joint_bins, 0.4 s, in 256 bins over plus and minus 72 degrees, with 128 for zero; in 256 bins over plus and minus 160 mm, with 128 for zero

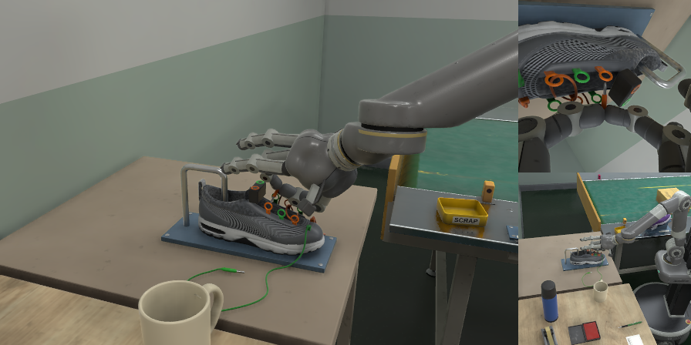R joints 5 4 29 118 -82 42 48, 658 89 113, 75 -26 -60, 65 39 65, 0, tips 0 -12 158, 30 94 176, 0 9 161, -30 94 176. Torso joints 540. Camera 279 761 452, 49 -79 -37, -85 -53 1

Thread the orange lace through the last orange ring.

126 130 129 128 124 129 130 0 128 128 128 128 128 128 128 128 128 128 128 128 128
